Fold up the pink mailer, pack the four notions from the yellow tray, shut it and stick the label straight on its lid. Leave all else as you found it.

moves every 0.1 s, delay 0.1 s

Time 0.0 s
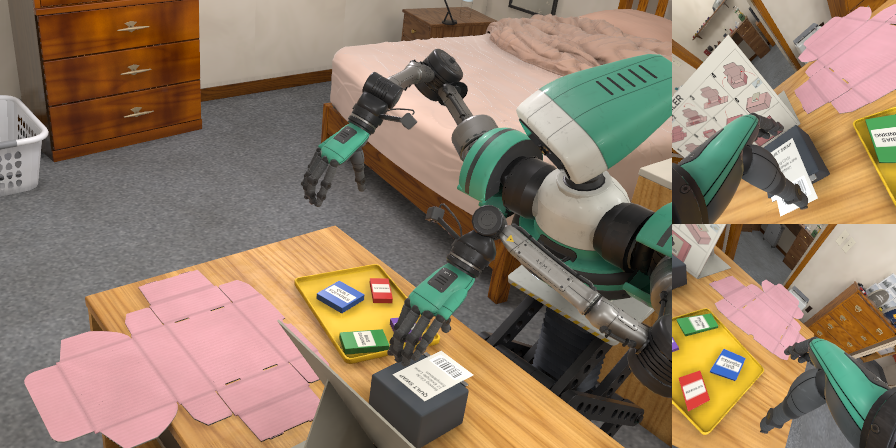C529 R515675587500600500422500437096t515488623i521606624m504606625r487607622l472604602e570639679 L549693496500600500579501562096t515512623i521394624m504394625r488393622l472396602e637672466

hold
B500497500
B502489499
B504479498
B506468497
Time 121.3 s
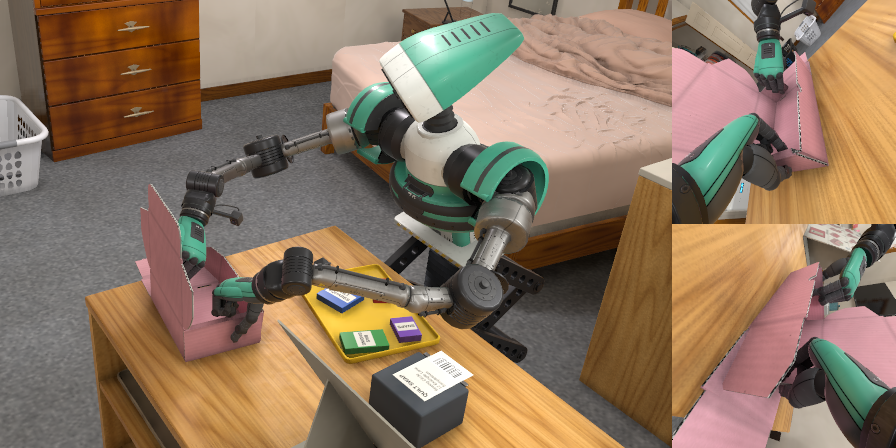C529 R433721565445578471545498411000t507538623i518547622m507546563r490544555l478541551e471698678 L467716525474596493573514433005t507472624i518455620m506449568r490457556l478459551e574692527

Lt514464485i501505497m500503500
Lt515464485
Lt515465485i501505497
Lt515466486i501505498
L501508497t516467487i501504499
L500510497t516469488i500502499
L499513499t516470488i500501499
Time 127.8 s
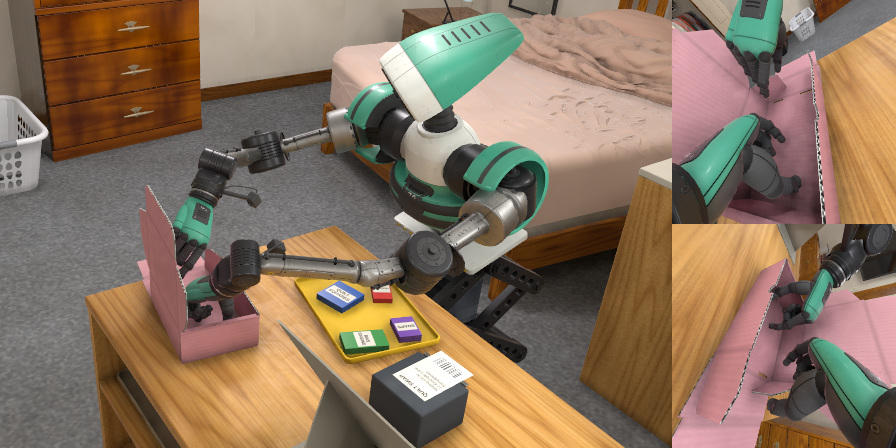C529 R437708565450586490518499402042t515509625i515587626m506544572r490540565l479538558e469692671 L457721535501600502579500439038t515490624i515418625m506457575r490460567l478461559e552683539

R503495505499518492500 Lt501498501
R501500508497518493500 Lt501497501
R501500508497518493500
R502501508497518493500
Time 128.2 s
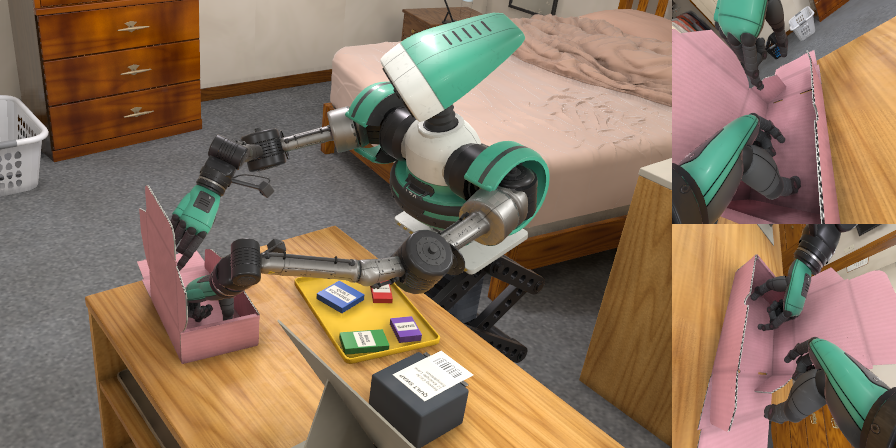C529 R440704568459591500492497400050t515503625i515591626m506543574r490540566l479539559e469691669 L457721535501600502579500439038t514491624i515418625m506457575r490460567l478461559e552683540

R502501508497518493500 Lt502496501i500499501
R501501509497518493500
R501500509497518492500 Lt502495501i500498501
R501501509497518492500
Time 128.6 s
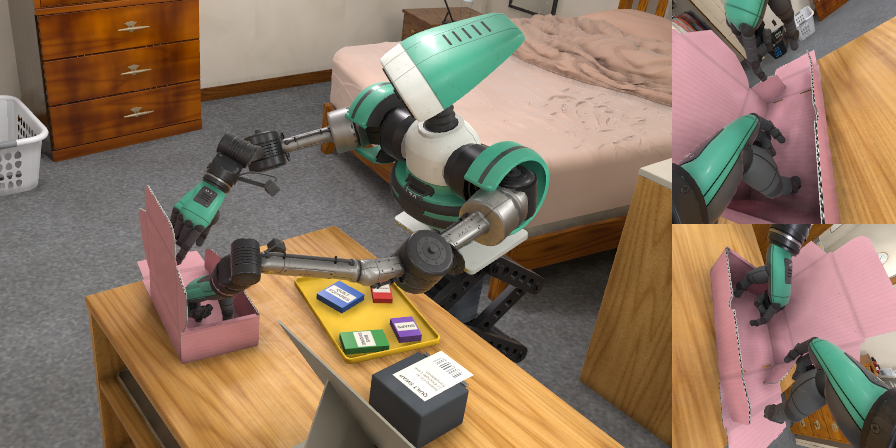C529 R442703573469595504466493406050t515503625i515591626m506543574r490540566l479539559e469692670 L457721535501600502579500439038t514490624i515419625m506457575r490460567l478461559e552684540

R501501508497518493500 Li501498500
R501501508497518493500e499500502 Lt503495500
R501501509497518493500 Li501498500
R501501509497518493500 Lt503495500
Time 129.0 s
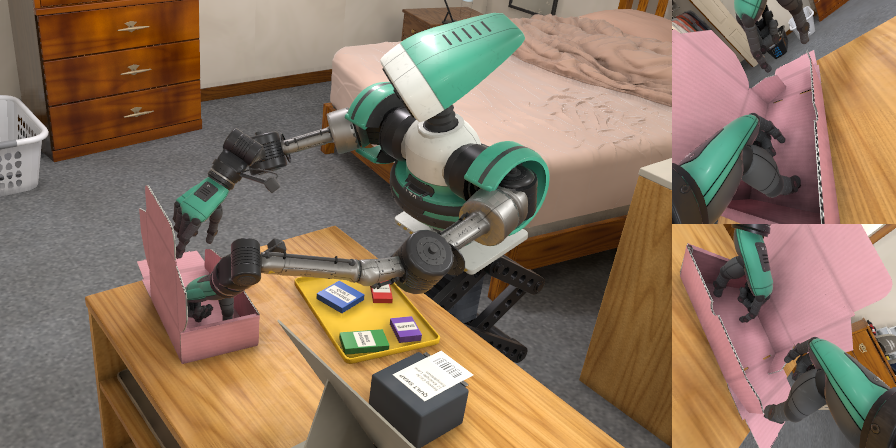C529 R444703577480598505443493418050t515503625i515591626m506543574r490540566l479539559e470694671 L457721535501600501579500439037t514490625i515418625m506457575r490460567l478461559e552684540

R501501509497518492500
R502501509497518492500
R502501510497518493500
R501501509497518493500 Lt504494501
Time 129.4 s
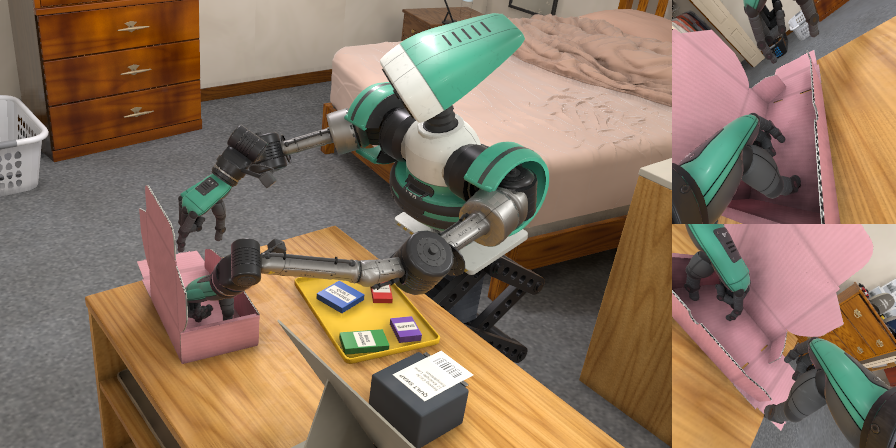C529 R446703581491600503423496436050t515503625i515591626m506543574r490540566l479539559e470695671 L457721535501600502579500439038t514490624i515418625m506457575r490460567l478461559e552684539

R501501508497517493500
R500501505498511495500
hold
Lt504494500
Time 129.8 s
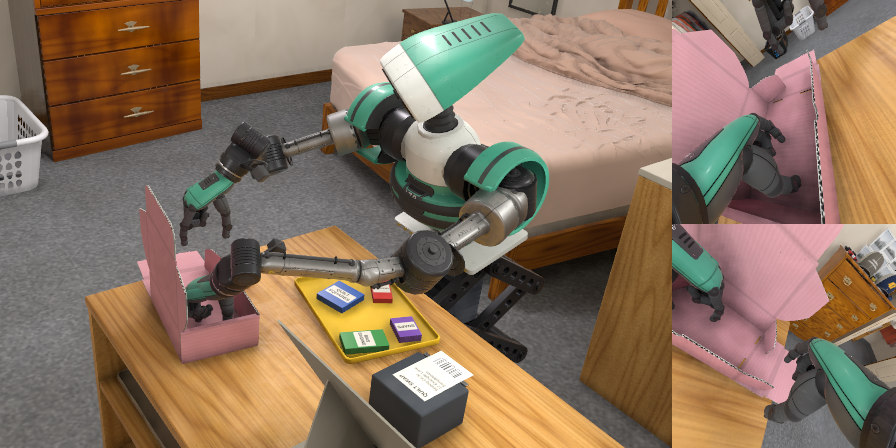C529 R448703585500600499411500455050t515503625i515591626m506543574r490540566l479539559e470696671 L457721535501600501579500439037t515489625i515418625m506457575r490460567l478461559e552684539

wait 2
Lt504493500
R498501498
R498500498
hold
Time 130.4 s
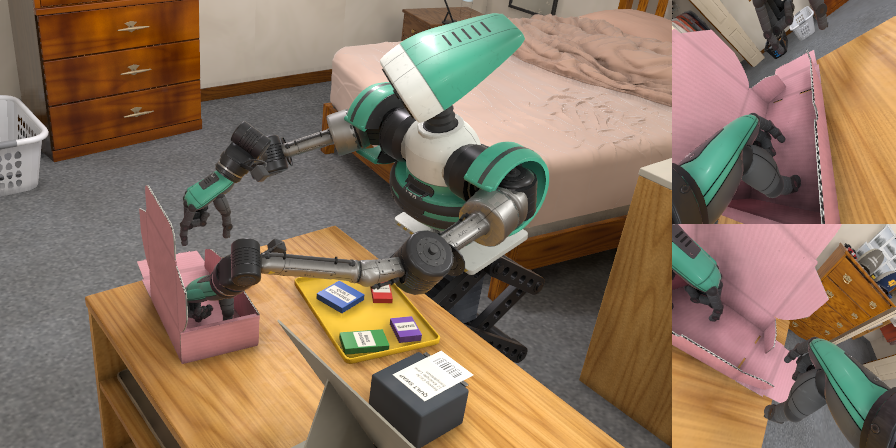C529 R448703585501600500411500455050t515503625i515591626m506543574r490540566l479539559e470696671 L457721534501600501579500439037t515489624i515417625m506457575r490460567l478461559e552684539

hold
hold
R499515497
R500529495500501500500
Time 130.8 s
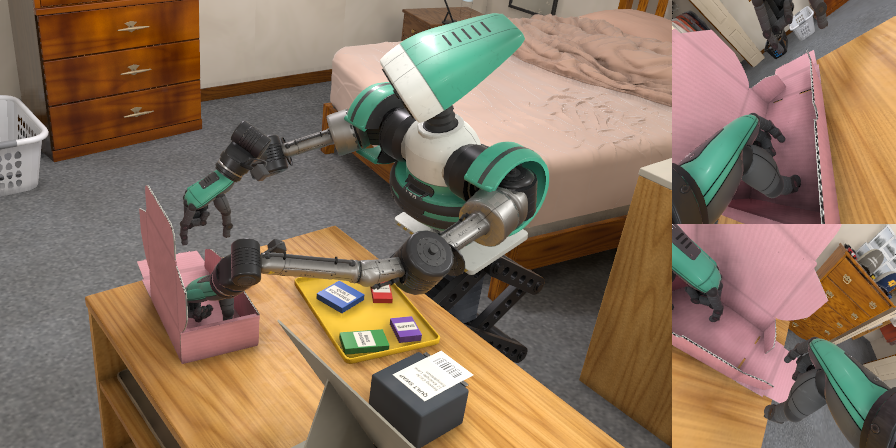C529 R448702585500600499411500455050t515503625i515591626m506543574r490540566l479539559e470696671 L457721534501600502579500438037t515489624i515417625m506457575r490460567l478461559e552684539

R500538494
R497535493
R482524485 Li501500500
R468512475e500492482 Li501500500
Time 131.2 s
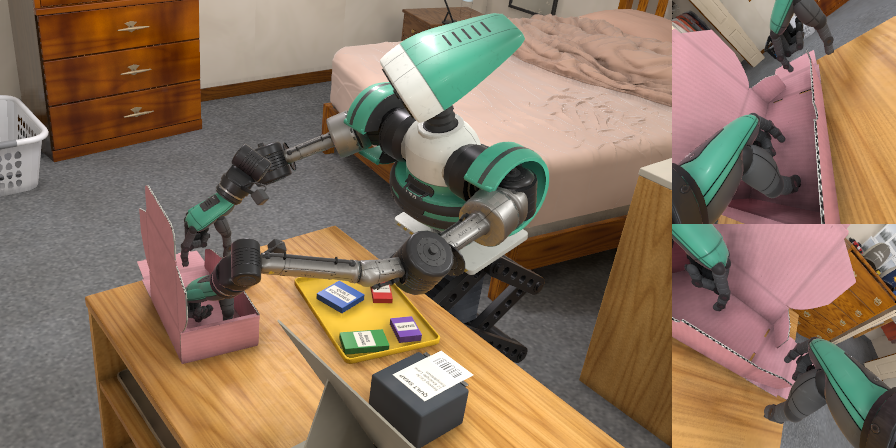C529 R448716583500600499410500456050t515503625i515591626m506543574r490540566l479539559e472701672 L457721534501600502579500439037t515489624i515417625m506457575r490460567l478461559e552684539

R472503465 Lt505493500i500501500
R489500459 L500519499
R508499454
R517496454 Lt505492500
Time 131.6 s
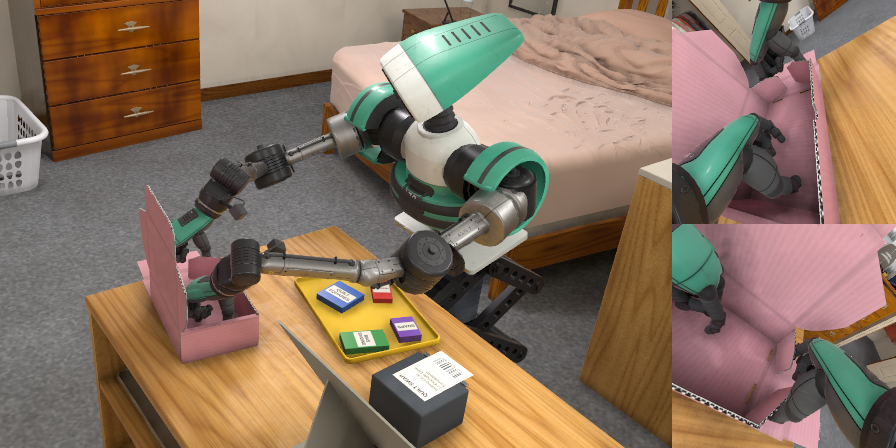C529 R439717569501600500410501456050t514503625i515591626m506543574r490540566l479539559e473698662 L457721535501600501579500438038t515490624i515418625m506457575r490460567l478461559e552684539

R513480470t501499500
R503463491t502499500i501500500
R492463509500496500500 Lt505491501
R488476519500490500500t502498499i501501500e489491518
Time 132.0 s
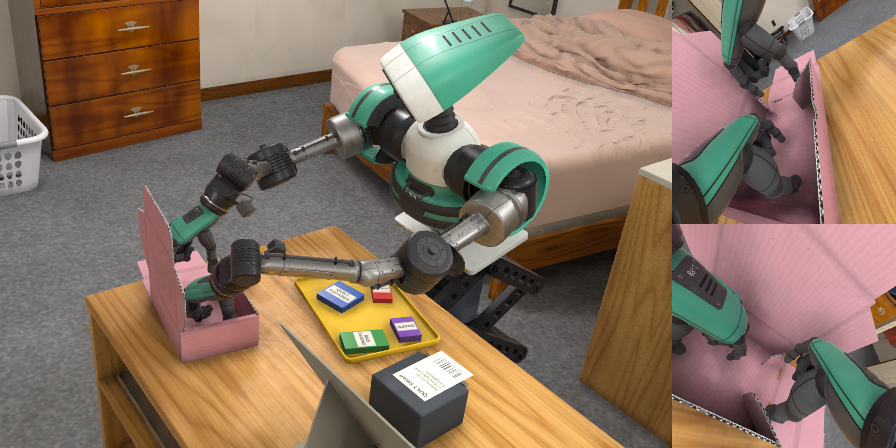C529 R443706561500600499411500455049t514503625i515590626m506543574r490540566l479539559e476692650 L457721534501600502579500438037t515489624i515417625m506457575r490460567l478461559e551684540

R483490526500485499500e487499530
R481498530500483499500t500500499e487504535
R480503531500482499500t499501500
R481503532500482500500i499500500
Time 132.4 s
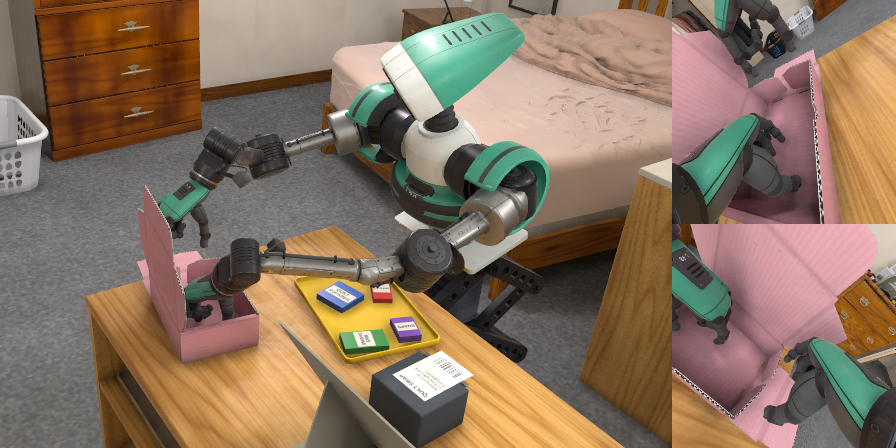C529 R438702572501600500422500438051t516502624i516591626m506543574r490540566l479539559e471691661 L457721534502600501579499438037t515489625i515417625m506457575r490460567l478461559e551683540

R484509536499483500500
R487517541499485501500
R489523545498486501500 Lt504491500
R489524546498487501500
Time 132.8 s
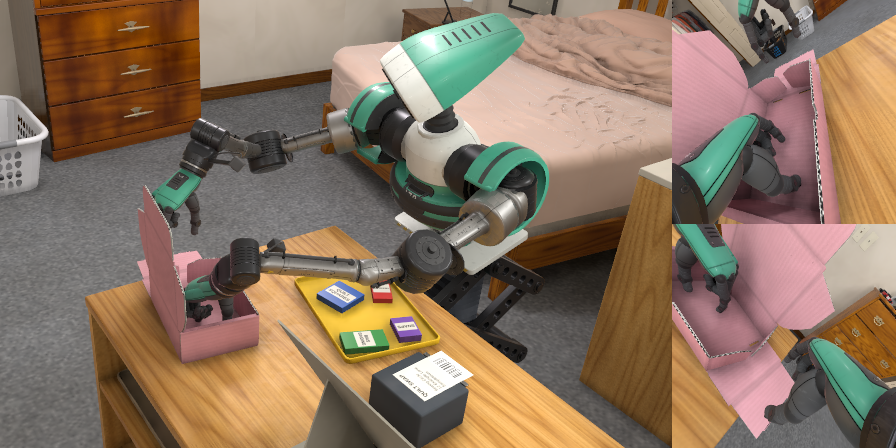C529 R433706588499600498438498421050t515502624i515592626m506543574r490540566l479539559e469696678 L457721534502600501579499438037t515489625i515417625m506457575r490460567l478461559e551683540

R489525546498487500500 Lt505491499
R489525546498487500500
R490525546497487501500
R490523543497488501500 Li499502501
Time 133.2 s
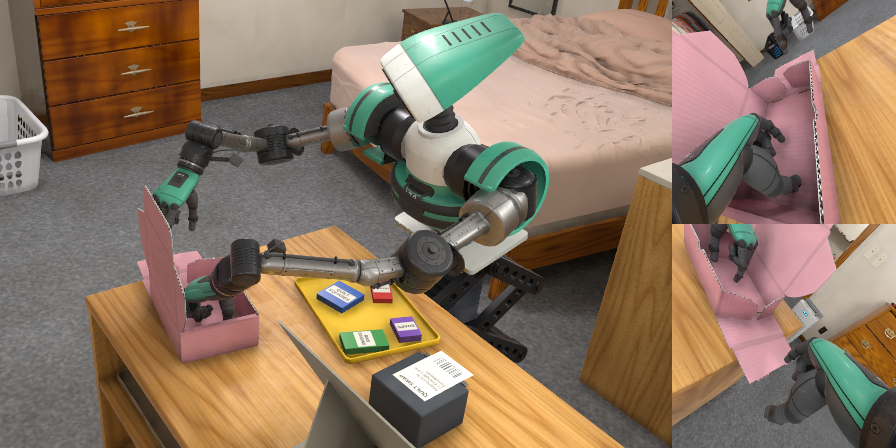C529 R430715608498600494454494411050t515502624i515591626m506543574r490540566l479539559e474700699 L457721534501600502579500438037t515489624i515417625m506457575r490460567l478461559e551684540

R493516527499492500500e509495529
hold
R498503499
Lt505491500
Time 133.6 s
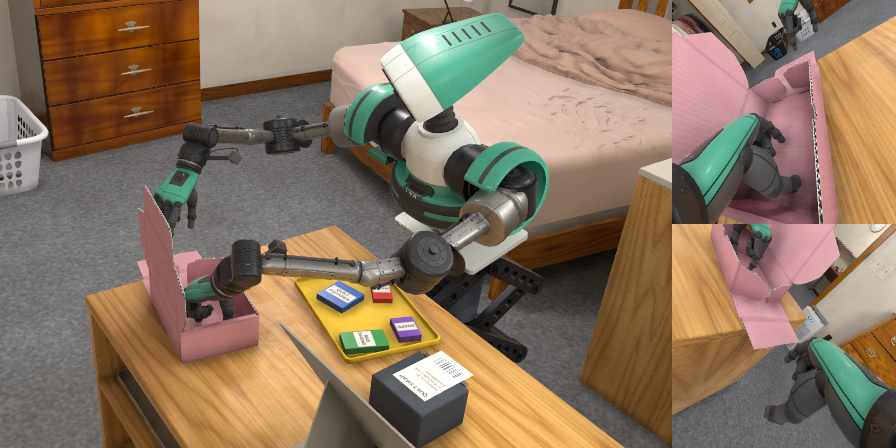C529 R428720617497600492463491407050t515502624i515591626m506543574r490540566l479539559e478699712 L457721535501600502579501438037t515489624i515418626m506457575r490460567l478461559e552684539

Li500502500
Lt503493501i500501500
Rt505502501i501503499m500500501 Lt501492500i501504499m500500498r500500498l501500499
R498502498500500500500t532520500i502517496m500499515r500499505l500500501 Lt501489500i501508499m500500497r500500497l501500497
Rt553546487i506532488m498528545r499509534l500499514 Li501509499m500500497r500500497
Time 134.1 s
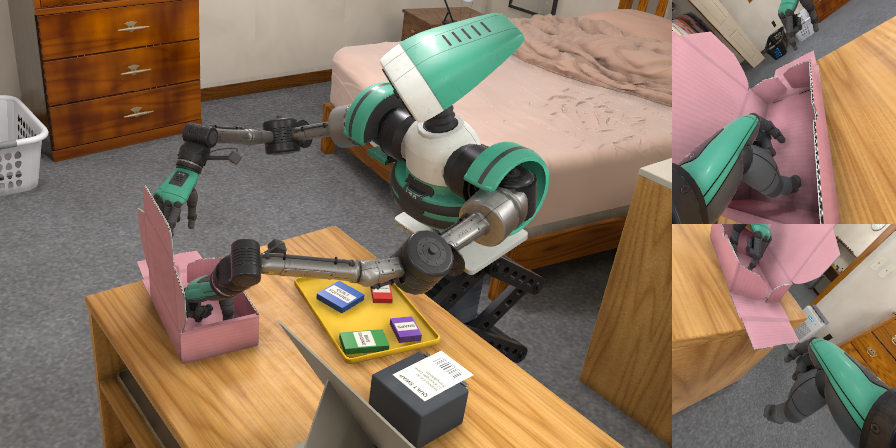C529 R428720617497600492463492407050t519504625i515593625m506543575r490540566l478539559e478699712 L457721535501600502579500438037t515489624i515418625m506456574r490460566l479461559e552684539

Rt549569468i508537482m497581544r494551553l493521540 Lm500500497r500500497l501500497
Rt516576455i509532478m499601513r493596530l481564537 Lm500500497r500500497
Rt487559461m501575485r494588500l479577512 Lm500500497r500500497l500500498
Ri503510490l487559486
